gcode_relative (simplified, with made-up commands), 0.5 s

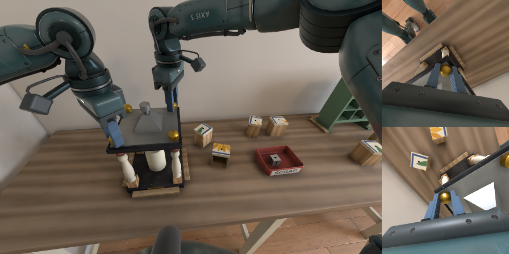R 528 -4 213, 0 0 -100, -93 36 0, 25. L 394 135 214, 0 0 -100, 76 65 0, 25. Base. Head -7 39. Camera 114 -10 457, 77 -10 -63, -12 -99 0

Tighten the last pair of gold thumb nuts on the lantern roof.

T1 G91 G1 X0.0 Y0.0 Z0.0 A0.2 B0.0 C17.1 S34.9
T2 G91 G1 X0.1 Y0.4 Z-0.2 A0.0 B0.0 C17.1 S39.9
